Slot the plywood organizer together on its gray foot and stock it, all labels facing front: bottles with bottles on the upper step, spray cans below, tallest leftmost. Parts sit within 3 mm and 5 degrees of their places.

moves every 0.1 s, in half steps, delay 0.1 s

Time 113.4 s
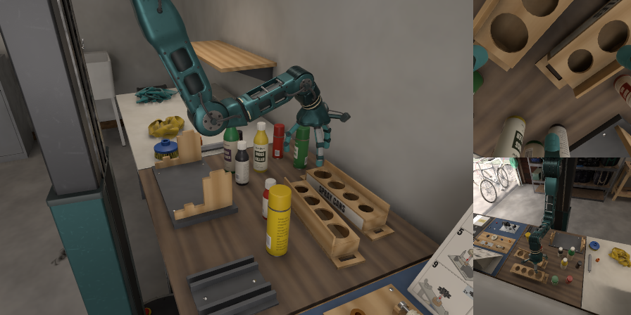C528 R559615470502600496418499443133t500425653i565537653m435538653e481571440

R592536438504530501500
R566538452504522499500
R539536470504514497500
R516524487
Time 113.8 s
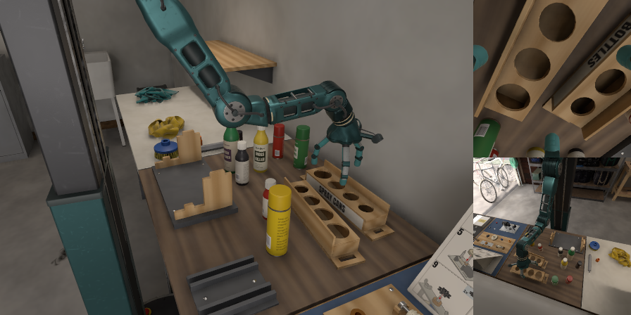C528 R577624458499600500408499461133t500425653i565537653m435538653e497564438

R505508497
R500502500
hold
hold
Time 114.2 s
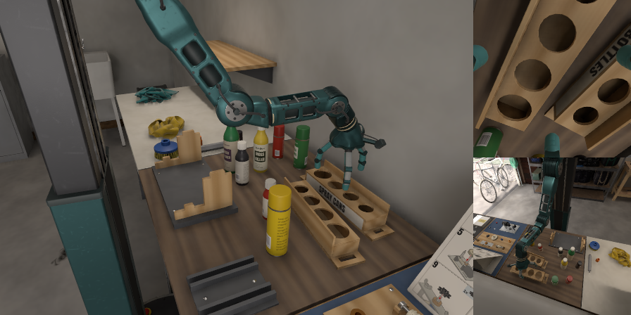C528 R578625458500600500408500461133t500425653i565537653m435538653e497564438

hold
R502524500
R502550500
R500570500500502500500
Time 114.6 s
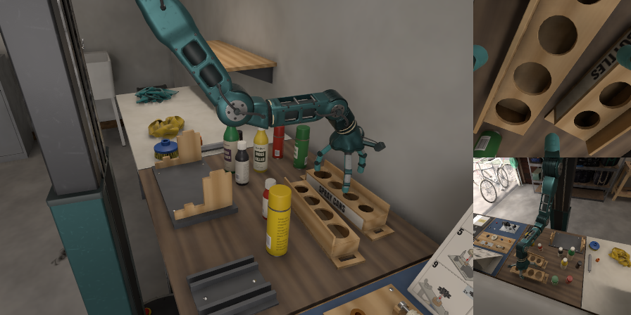C528 R578629458500600500408500461133t500425653i565537653m435538653e497564438

R502576500
R502564500
R500546500
R500524500
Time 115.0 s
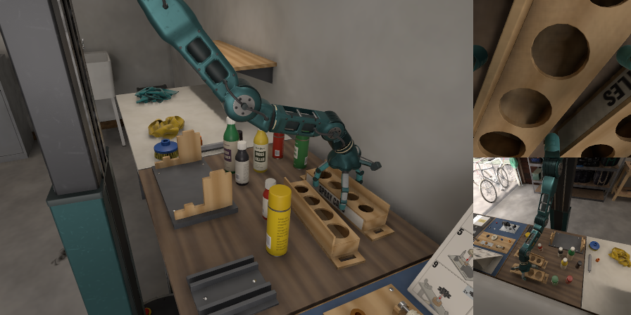C528 R578644458500600500408500462133t500425653i565537653m435538653e502561439

hold
hold
hold
Rt500506500i493496500m505497500
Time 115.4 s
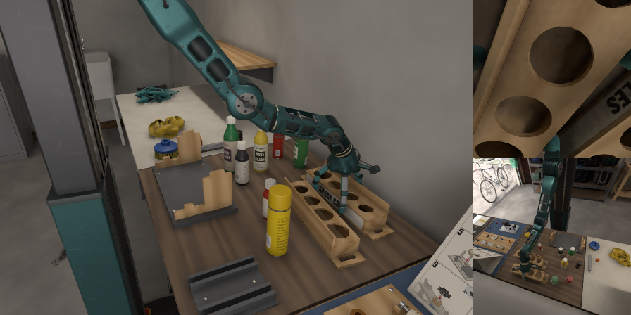C528 R578645458500600500408500462133t500425653i565537653m435538653e503560440

Rt500512502i488493502m511494502
Rt500512502i489493502m511494502
Rt500511501i490494501m510494501
Ri493496499
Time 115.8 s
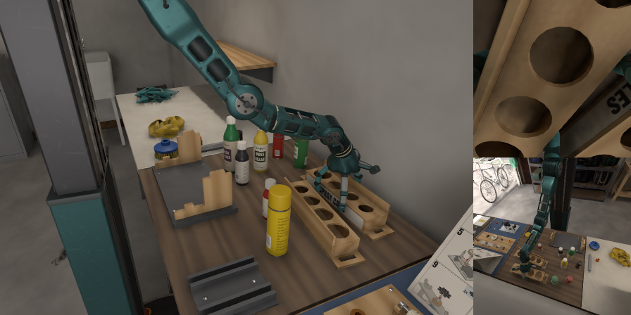C528 R578645458500600500408500462110t500436654i554531654m444532654e503560440

Rt500506499m505497499
Rt500507499i494497499m505497499
Rt500510499i492496499m506497499
Rt500515499i491495499m507496499
Rt500519499i489494499m509495499
Rt500524499i487493499m511494499
